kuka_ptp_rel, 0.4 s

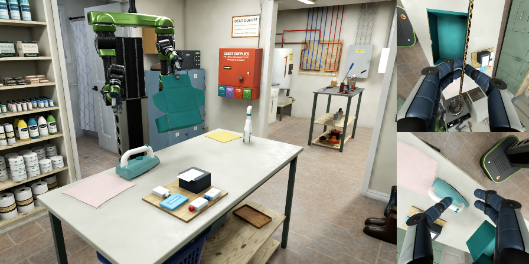R joints 10 1 131 -16 -95 -162, 461 -321 325, 0 0 -100, -82 57 0, 40, tips 0 -29 146, 12 28 146, -12 28 146. L joints -31 21 136 -29 -99 -166, 519 44 504, 36 -1 -93, 93 4 36, 0, tips 0 8 144, 12 -6 146, -12 -6 146. Torso joints 841. Base. Camera 1943 -832 671, -77 56 -29, 59 81 0

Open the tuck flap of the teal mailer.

R: PTP_REL {A1 -0.09, A2 -0.05, A3 0.14, A4 -0.07, A5 -0.07, A6 0.03}
R: GRIP(40.4)
L: PTP_REL {A1 -3.62, A2 7.30, A3 -5.76, A4 1.44, A5 -8.13, A6 -1.76}
